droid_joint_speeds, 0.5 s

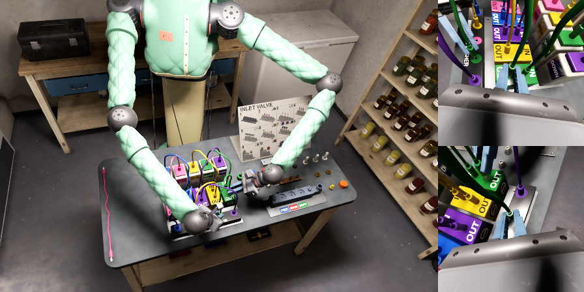R joints 68 -5 -90 41 -61 81 -103, 812 265 72, -55 45 -70, 64 77 -1, 13. L joints 56 65 -84 99 -49 43 -86, 702 309 100, 8 -80 -59, -100 -9 -1, 13. Torso joints 863. Base. Camera 1397 199 1210, -65 3 -76, -4 100 8

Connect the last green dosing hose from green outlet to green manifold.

[-0.02, -0.01, 0.00, -0.03, -0.01, -0.01, -0.02, 1.00, -0.02, -0.01, 0.00, -0.02, 0.00, -0.01, -0.02, 1.00, 0.001, 0.000, 0.000, 0.000]
